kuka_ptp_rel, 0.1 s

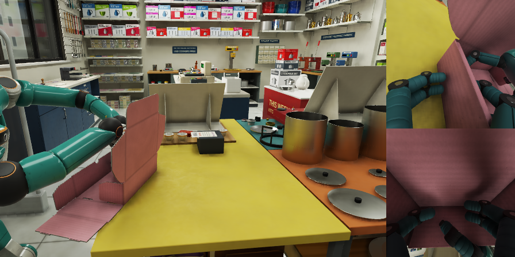R joints 84 32 -51 83 -107 65 76, 575 75 844, 18 56 -81, -96 29 0, 49, tips 0 -35 130, 12 30 131, -12 32 131. L joints 74 66 -65 98 -79 17 -83, 608 96 850, 48 -74 -48, -54 -67 50, 34, tips 0 34 132, 12 -16 129, -12 -18 129. Torso joints 414. Base. Camera 713 -810 1254, 9 95 -29, 100 -10 0

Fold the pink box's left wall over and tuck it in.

R: PTP_REL {A1 0.99, A2 1.88, A3 0.06, A4 2.71, A5 0.51, A6 3.30, A7 2.54}
R: GRIP(49.0)
R: SET_middle({middle_x 0.0, middle_y -1.3, middle_z -0.1})
L: PTP_REL {A1 0.70, A2 0.60, A3 -0.40, A4 0.70, A5 -0.64, A6 -0.07, A7 1.37}
L: GRIP(29.8)
